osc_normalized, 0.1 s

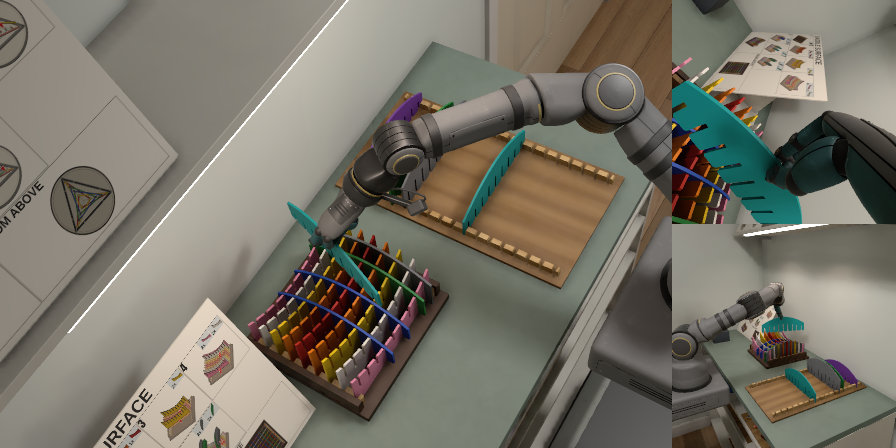R 587 270 235, 32 -3 -95, 29 95 7, 0, tips 13 32 104, 17 44 106, 3 45 105. Base. Camera 9 821 1453, 40 -39 -83, -82 -55 -14

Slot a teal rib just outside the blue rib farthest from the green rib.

[-0.025, 0.091, -0.006, 0.002, -0.006, 0.086, 1.00, 0.000, 0.000, 0.000, 0.000, 0.000, 0.000, 0.000, 0.000, 0.000, 0.000, 0.000, 0.000]
